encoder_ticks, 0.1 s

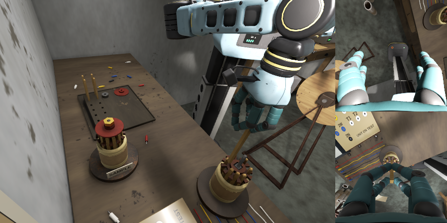R joints 89 38 -74 72 -96 105 33, 568 -247 1153, 0 0 -100, -100 0 0, 0, tips 19 -5 131, 19 8 131, -19 13 131, -19 -10 132. L joints 121 43 -93 104 -64 101 -27, 421 151 1259, 0 0 -100, 0 -100 0, 112, tips 19 66 131, 19 -66 131, -19 -66 131, -19 66 131. Torso joints 808. Base. Camera 819 -469 1390, -76 13 -63, 7 99 11
3064,2482,1208,2867,960,3240,2422,0,19,-5,131,19,8,131,-19,13,131,-19,-10,132,3420,2540,991,3233,1319,3202,1741,112,19,66,131,19,-66,131,-19,-66,131,-19,66,131,808,0,0,2048

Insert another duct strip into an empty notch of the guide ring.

3041,2492,1201,2883,949,3211,2426,0,19,-2,130,19,5,130,-19,6,129,-19,-3,128,3420,2540,991,3232,1319,3202,1741,112,19,66,131,19,-66,131,-19,-66,131,-19,66,131,808,0,0,2048
